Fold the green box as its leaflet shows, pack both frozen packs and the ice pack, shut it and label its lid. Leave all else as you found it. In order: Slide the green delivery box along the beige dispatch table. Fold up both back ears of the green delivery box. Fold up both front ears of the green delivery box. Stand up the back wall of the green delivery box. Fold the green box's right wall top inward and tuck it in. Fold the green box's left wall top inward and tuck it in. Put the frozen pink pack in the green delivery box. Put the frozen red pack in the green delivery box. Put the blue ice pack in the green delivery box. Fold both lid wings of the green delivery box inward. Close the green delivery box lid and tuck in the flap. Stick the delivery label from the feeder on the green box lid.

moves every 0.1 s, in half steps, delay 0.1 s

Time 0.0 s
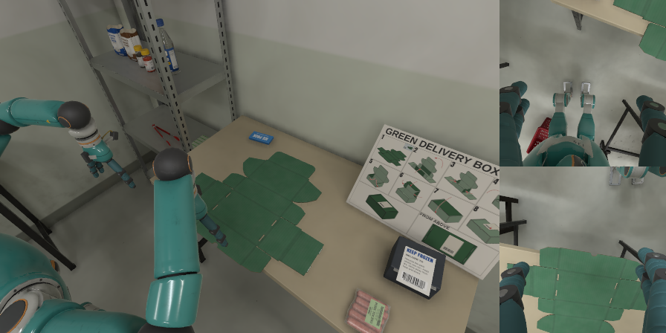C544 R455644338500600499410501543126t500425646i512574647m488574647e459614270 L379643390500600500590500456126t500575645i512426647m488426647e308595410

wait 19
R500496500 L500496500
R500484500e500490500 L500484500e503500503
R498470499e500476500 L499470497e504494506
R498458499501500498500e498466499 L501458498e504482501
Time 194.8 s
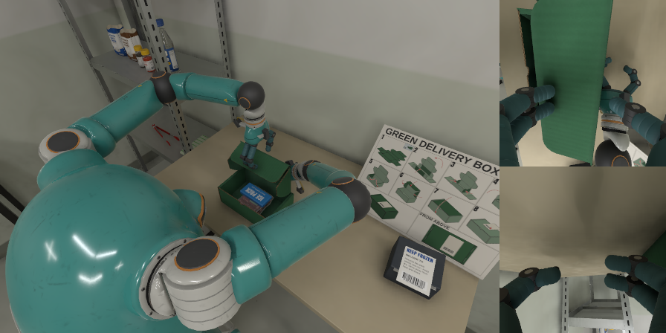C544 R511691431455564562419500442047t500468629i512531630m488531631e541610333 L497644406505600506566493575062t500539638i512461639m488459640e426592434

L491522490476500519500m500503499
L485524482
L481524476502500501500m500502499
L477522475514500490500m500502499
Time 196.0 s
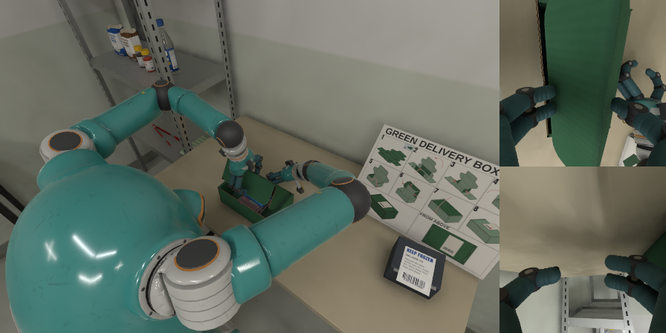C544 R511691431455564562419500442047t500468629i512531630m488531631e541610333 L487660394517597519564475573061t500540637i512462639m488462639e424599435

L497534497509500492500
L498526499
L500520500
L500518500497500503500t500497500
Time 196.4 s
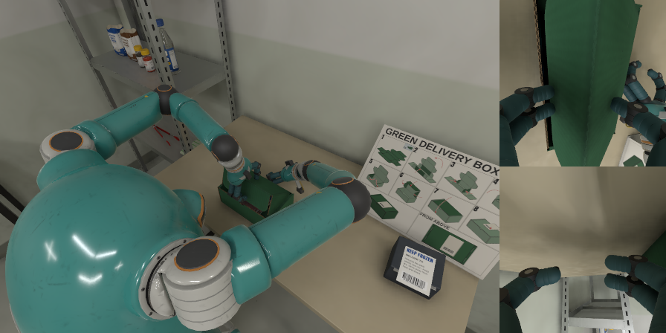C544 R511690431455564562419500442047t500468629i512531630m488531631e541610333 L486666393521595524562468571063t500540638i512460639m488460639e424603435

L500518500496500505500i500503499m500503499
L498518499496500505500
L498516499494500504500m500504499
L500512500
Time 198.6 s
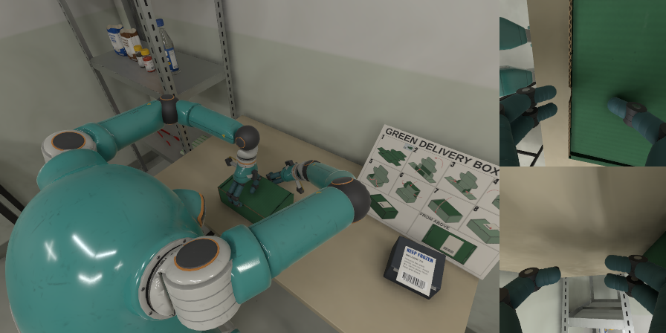C544 R511691431455564562419500442047t500468629i512531630m488531631e541611333 L482673388489599488565516574058t500537637i512463638m488463639e424611434

R543478485 L506420521502508494500
R579464466e526472462 L503424528505518491500
R594454447 L499452535505536485500
R590450433 L492482542505552480500
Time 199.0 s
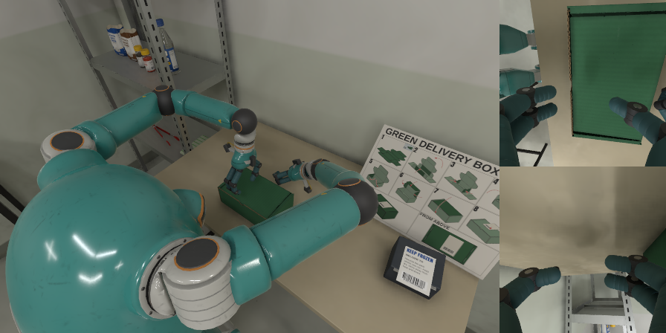C544 R520687428455564562419500442047t500468629i512531630m488531631e544607329 L482659392493599491571512570059t500539638i512463638m488463639e422603436

R582448426 L489498545505558479500
R574438424 L489500545506560477500
R571434423 L487500544506560477500
R565436427 L487502544506560477500
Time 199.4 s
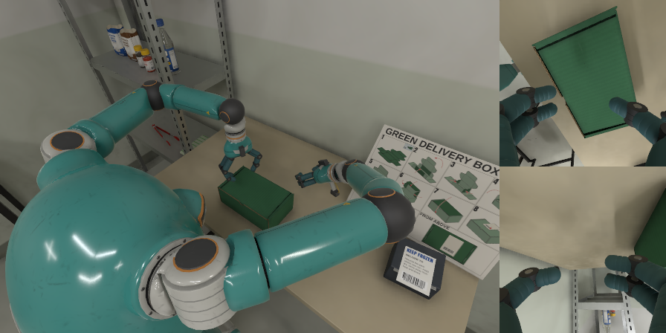C544 R541673410455564562419500442047t500468629i512531630m488531631e553596309 L481656403508600495595494530059t500539638i512462638m488463639e408602442

R538460456500498500500 L488500547506560477500
R513488486 L488502547506560477500
L490502547506560477500e433502511
L490502543505556479500e441500507
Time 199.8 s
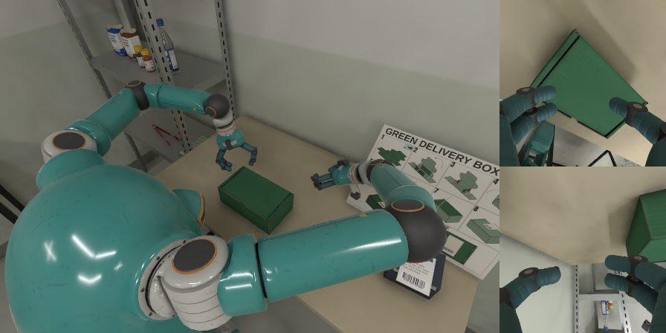C544 R548666402455564562419500441047t500468629i512531630m488531631e554593303 L479656412521598493597478491059t500539638i512462638m488463639e397603444

L493500527503536486500
hold
hold
hold
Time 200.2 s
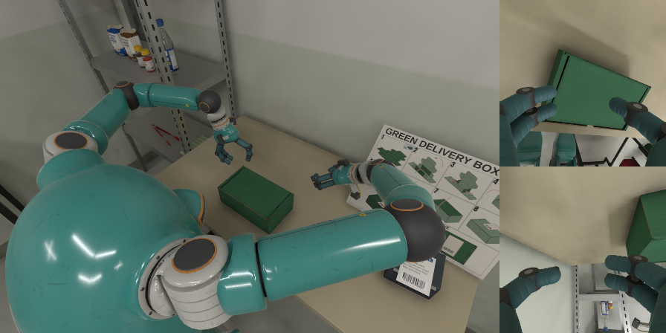C544 R548666403455564562419500441047t500468629i512531630m488531631e554593303 L477656418529595489588469465059t500539638i512462638m488463639e389603445

hold
hold
R498502499
hold
hold
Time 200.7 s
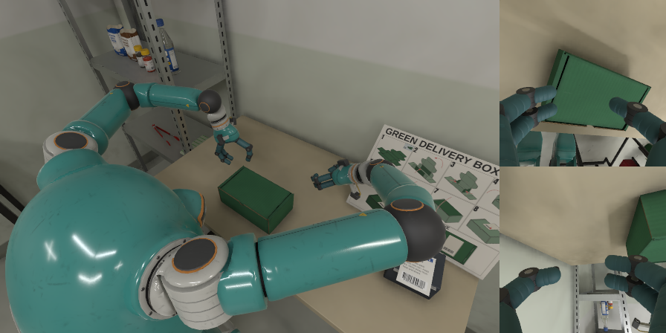C544 R548666403455564562419500441047t500468629i512531630m488531631e554593303 L477656418529595489589469465059t500539638i512462638m488463639e389603445

hold
Rt500499502i500502502m500502502
Rt500490510i500511510m500511510
Rt500475516i500526516m500526516
Rt500468514i500531514m500531514
Rt500472506i500526506m500526506
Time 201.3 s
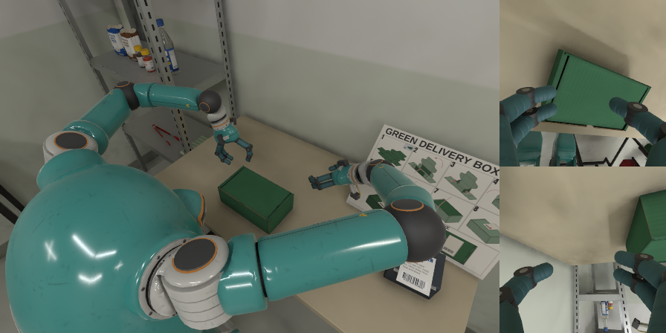C544 R548666403455564562419500441084t500450643i512551644m488551644e554593303 L478656418529595489589469465059t500539638i512462638m488463639e389603445

Rt500481500i500513501m500513501
Ri500509499m500509499
hold
hold
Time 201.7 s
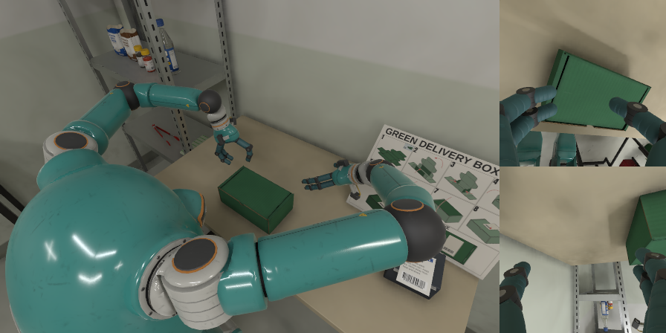C544 R548666403455564562419500441126t500426646i512572647m488572647e554593303 L478656418529595489589469465059t500539638i512462638m488463639e389603445

B500498500
B500493499
B500487498
B500480498
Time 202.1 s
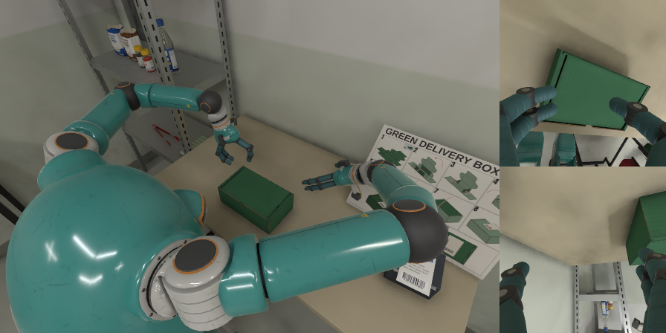C544 R549666401455564562419500441126t500425646i512574646m488574647e555593302 L479656417529595488588469465059t500539638i512462638m488463639e390603445

B499474498
B499469497
B499467496
B499467496
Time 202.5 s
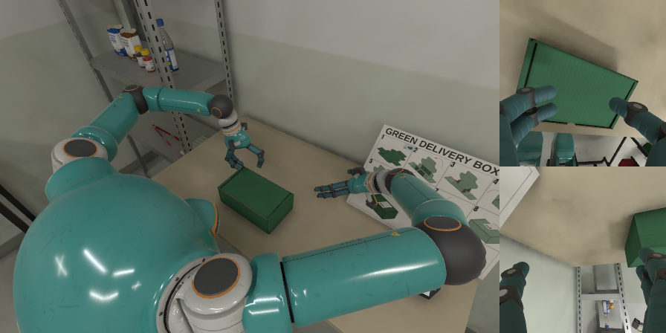C544 R558666392456564562418500442126t500425646i512574646m488574647e563593294 L489656408529595488588469465059t500539638i512462638m488463639e399603438

B500468496
B500470497
B499474497
B499479498
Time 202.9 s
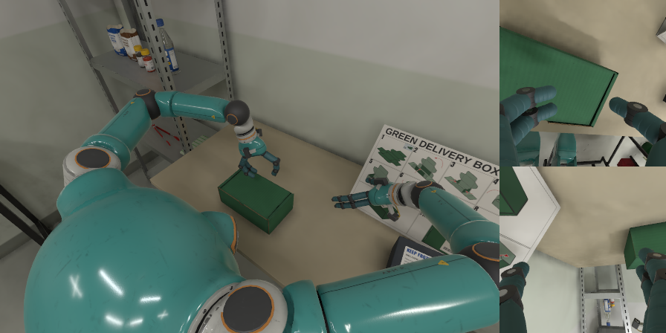C544 R570666382456564563418500443126t500425646i512574646m488574647e573593283 L500656398528595488588469464059t500539638i512462638m488463639e411603429

B500486499
B500493499
hold
hold
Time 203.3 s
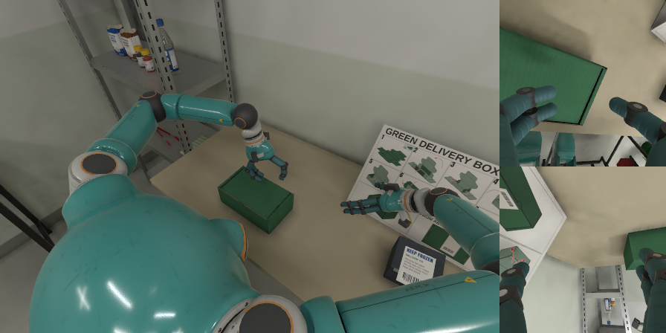C544 R574666377456564563418500443126t500425646i512574646m488574647e578593278 L505656394528595488588469463059t500539638i512462638m488463639e416603424

hold
hold
hold
hold
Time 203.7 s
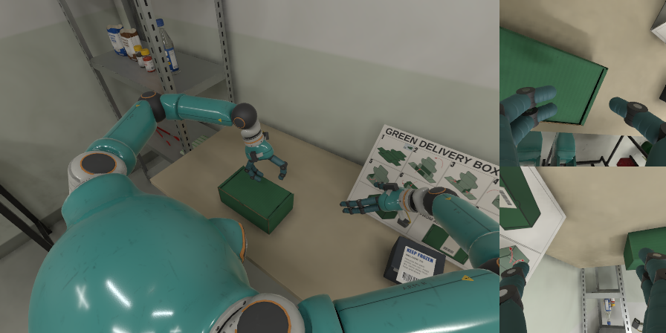C544 R574666378457564563418500443126t500425646i512574646m488574647e578593278 L504656394528595488588469463059t500539638i512462638m488463639e416603425

hold
R505490466491512520500t500505500i500494500m500495500 L489500509t500497497i500505493m500504493
R512480432483524543500t500512500i500487500m500488500 L476500519t500494492
R517476419481528550500t500511500i500488500m500489500 L471500522t500495493i500504493m500504493
R514476420479526550500t500510500i500489500m500489500 L471500522i500504497m500504497
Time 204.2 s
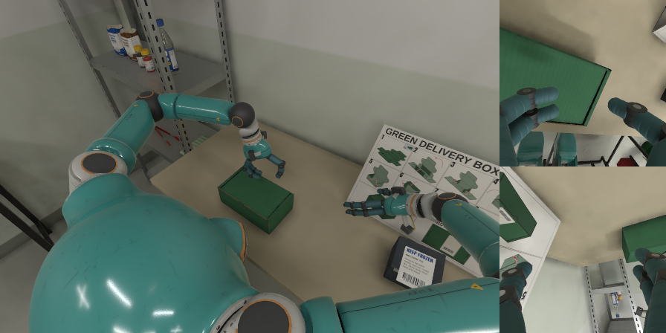C544 R575664371453561563414484452120t500431646i512567647m488568647e578591272 L502656397528595488588469463052t500536634i512467633m488466634e413602425

R514478422479526550500t500507500i500489500m500489500 L473500523500498500500i500504499m500505499
R514480422479528550500t500506500i500488500m500489500 L473500523t500499499i500505500
R512484420479528550500t500505500i500489500m500489500 L473500523t500498500i500505500m500505500
R512486420481528550500t500506500i500488500m500489500 L471500522t500497500i500505500m500505500
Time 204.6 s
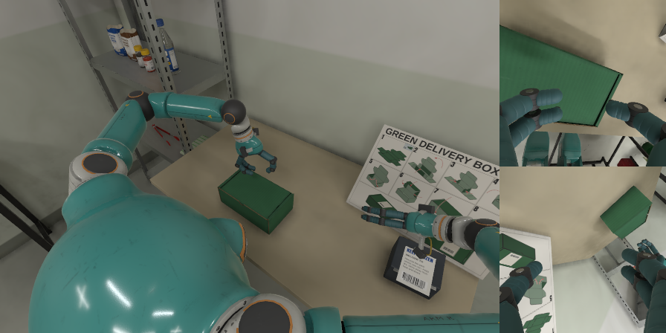C544 R578659354445553565419446475094t500442646i512553647m488554647e578589259 L496656401529595488588469464045t500533629i512471630m488471631e406601425

R514492420481528550500t500507500i500488500m500489500 L471502522t500496500i500505500m500505500
R514498420481526550500t500508500i500488500m500489500 L471500522t500495500i500505500m500505500
R514502422479526550500t500509500i500488500m500489500e490496461 L473500523t500494500i500505500m500505500
R512506422479526550500t500509500i500489500m500488500e489496463 L473500523i500505500m500505500
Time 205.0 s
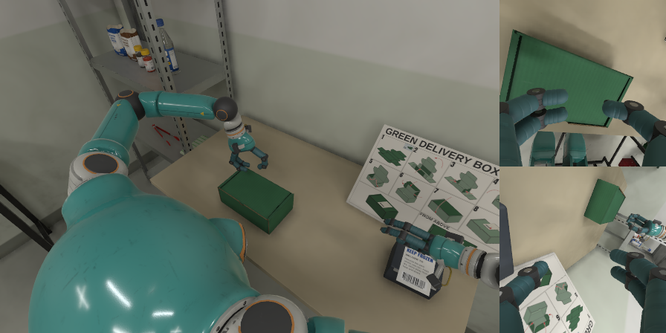C544 R581656336442541570443418501073t500450646i512539647m488541647e576589247 L490656406529595488588469464035t500529629i512477630m488477631e399600424

R512508422481528550500t500509500i500495500m500495500e489500463 L473500523500498500500t500496500i500505500m500505500
R512514420479528550500t500509500i500496500m500494500 L471502522t500496500i500505500m500505500
R514514420479528550500t500511500 L473498523t500496500i500505500m500505500
R512518420481528550500t500503499i500497499m500496499 L471500522t500496500i500505500m500505500
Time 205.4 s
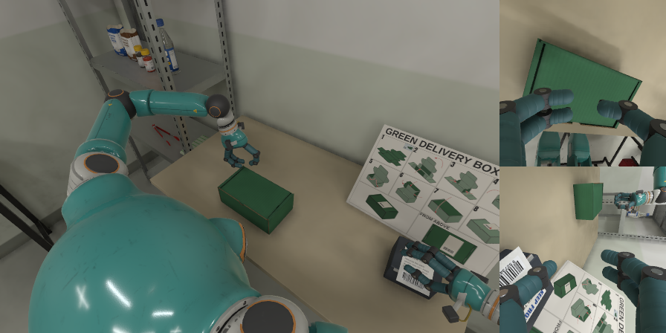C544 R584658319444531577480405524053t500461646i512530647m488531647e574588239 L484656411529595488588469465023t500523630i512483630m488483631e392598423

R512518420481528549500t500511498i500491498m500490498 L473500523t500495500i500505500m500505500
R512516426481524544500t500503499i500499499m500498499 L474500521t500495500i500505500m500505500
R507510456488514530500t500511498i500494499m500494499 L483500513500498500500t500495500i500505500m500505500
R501504485t500500501i500504501m500504501 Lt500495500i500505500m500505500
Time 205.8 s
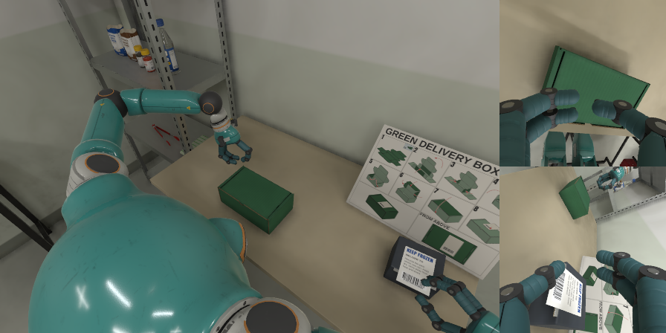C544 R587661302450524583520410538036t500471645i512524646m488524646e572590232 L478656416529595488588469465012t500518630i512489630m488489631e386597422

Rt500499501i500504501 Lt500495500i500505500m500505500
Lt500495500i500504500m500505500
R499504502501500498500 Lt500495500
R497532509509500492500 Lt500495499
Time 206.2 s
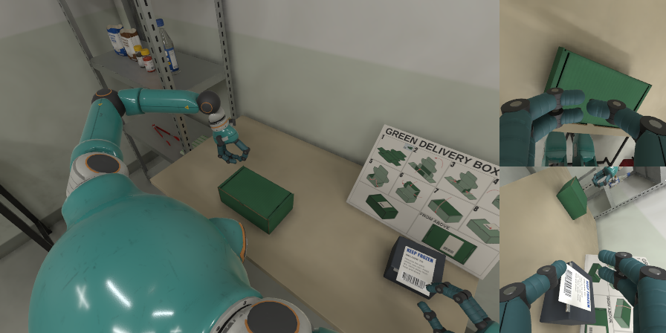C544 R587661300451523584526412539039t500471646i512527646m488527647e571590232 L477656416529595489589469465001t500512630i512495631m488494631e385596421

R494560519519500487500 Lt500495499
R493572527524500485500 Lt500498498i500502499m500502498
R497566528522502486500 Lt500495496i500506497m500505497
R504546531514502490500e511552537 Lt500490492i500510494m500509494
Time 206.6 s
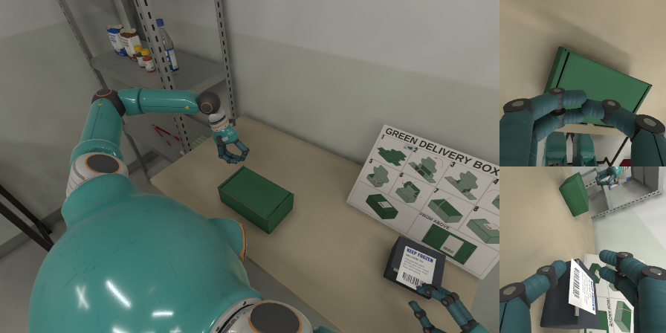C544 R586672304452517586519406529040t500471646i512528646m488527647e574600237 L477657416529595489589469465000t500507629i512496630m488496631e385596421

R514526534506500494500 Lt500489492i500510494m500510494
R521512537503500497500 Lt500493496i500505497m500505497
R523504533 Lt500499500i500501500m500501500
R513502519 Lt500503501i500497501m500497501
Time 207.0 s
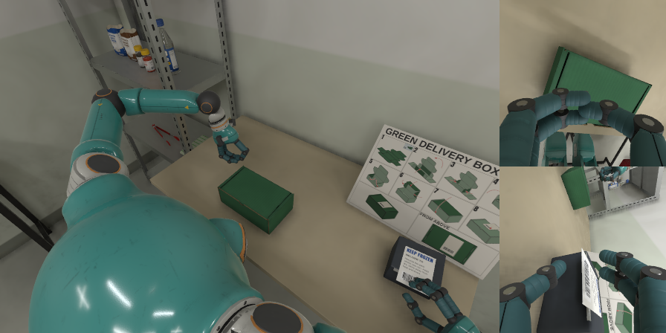C544 R588679311454513588514403521040t500471646i512528646m488527647e576609245 L477656416529595489589469465000t500504627i512500629m488500629e385597421

Lt500503501
Lt500501500
hold
Rt500504500i500496500m500496500
Rt500505500i500495500m500495500 Lt500499500i500501500m500501500
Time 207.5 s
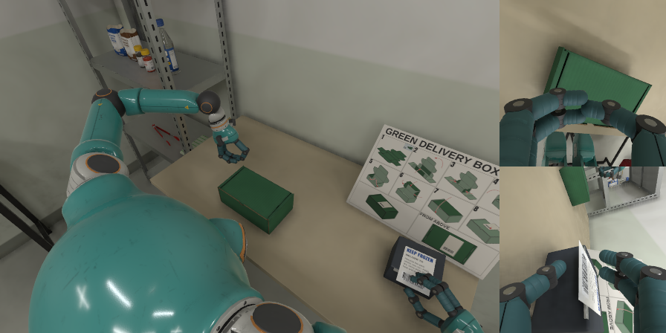C544 R590679314454513588514403521040t500471646i512528646m488527647e576610247 L477656416529595489589469465000t500507628i512497630m488497630e385597421

Rt500505500m500495500
Rt500505500i500495500m500495500
Rt500505500i500495500m500495500
Rt500505500i500495500m500495500
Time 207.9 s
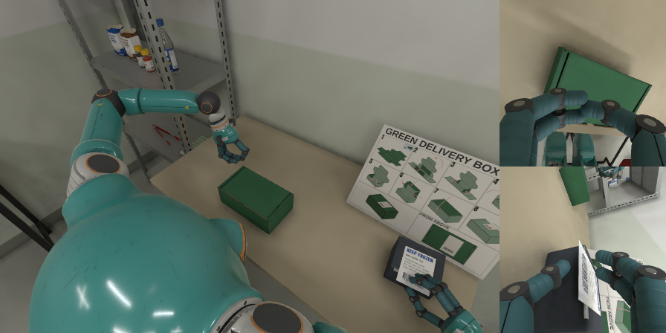C544 R590679314454513588514403521029t500477646i512523646m488522647e576610247 L477656416529595489589469465000t500507628i512497630m488497630e385597421

Rt500505500i500495500m500495500
Rt500505500i500495500m500495500
Rt500505500i500495500m500495500
Rt500505500i500495500m500495500
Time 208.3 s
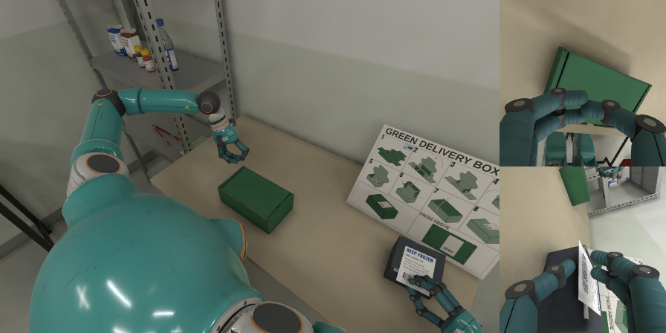C544 R590679314454513588514403521016t500483646i512517646m488516647e576610247 L477656416529595489589469465000t500507628i512497630m488497630e385597421

Rt500505500i500495500m500495500
Rt500505500i500495500m500495500
Rt500505500i500495500m500495500
Rt500505500i500495500m500494500
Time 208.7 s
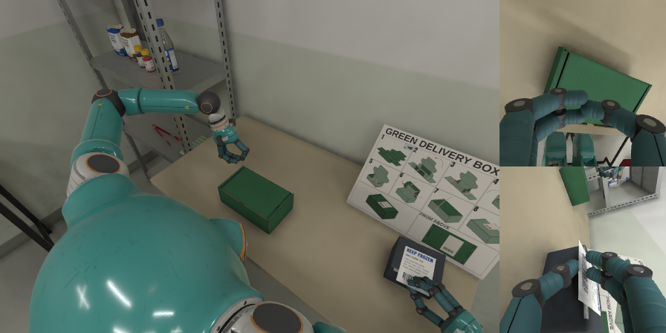C544 R590679314454513588514403521005t500489646i512511647m488510647e576610247 L477656416529595489589469465000t500507628i512497630m488497630e385597421

Rt500502500i500495500m500499500
Rt500503498i500498499m500496498
Rt500509495i500495497m500491495
Rt500514492i500491495m500487493
